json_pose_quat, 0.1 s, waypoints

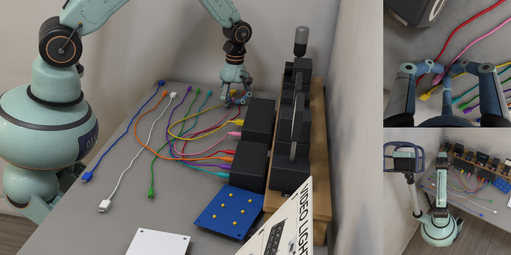R 437 247 5, 0 0 -100, -99 -16 0, 16, tips 0 -16 133, 14 8 133, -14 8 133. Base. Camera 602 -1222 652, -18 88 -45, 98 22 3
{"arm": {"position": [0.437, 0.247, 0.005], "rotation": [0.001, -0.763, 0.646, 0.000], "gripper": 0.016, "thumb": [0.000, -0.016, 0.133], "index": [0.014, 0.008, 0.133], "middle": [-0.014, 0.008, 0.133]}, "base": [0.000, 0.000, 0.000]}

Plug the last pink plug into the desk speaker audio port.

{"arm": {"position": [0.437, 0.247, 0.000], "rotation": [-0.004, -0.763, 0.647, -0.001], "gripper": 0.003, "thumb": [0.000, -0.011, 0.133], "index": [0.008, 0.005, 0.133], "middle": [-0.008, 0.004, 0.133]}}
